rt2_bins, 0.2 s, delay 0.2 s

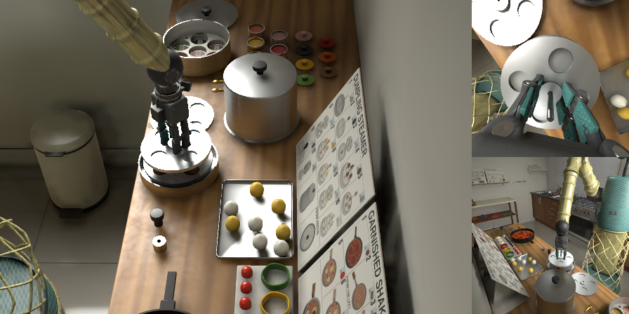R 737 -186 108, 0 0 -100, 48 -88 0, 35. Camera 621 -1546 1348, 14 70 -70, 97 -24 -5

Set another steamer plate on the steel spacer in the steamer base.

0 128 128 128 128 128 128 147
